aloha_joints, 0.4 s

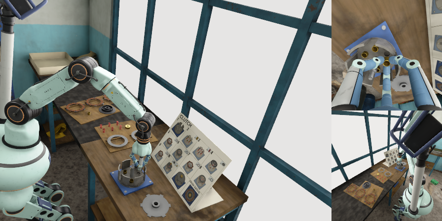R joints 44 36 85 8 53 11, 387 -394 75, -1 1 -100, 50 -87 -1, 13, tips 0 -15 146, 12 7 145, -12 7 145. Torso joints 240. Base. Camera -160 -1184 922, 56 68 -48, 81 -57 15
[0.772, 0.635, 1.484, 0.144, 0.920, 0.191, 0.09, 0.000, -0.015, 0.146, 0.012, 0.007, 0.145, -0.012, 0.007, 0.145, 0.240, 0.000, 0.000, 0.000]

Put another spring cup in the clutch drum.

[0.769, 0.655, 1.490, 0.146, 0.893, 0.190, 0.00, 0.000, -0.006, 0.141, 0.002, 0.001, 0.139, 0.000, 0.000, 0.139, 0.240, 0.000, 0.000, 0.000]
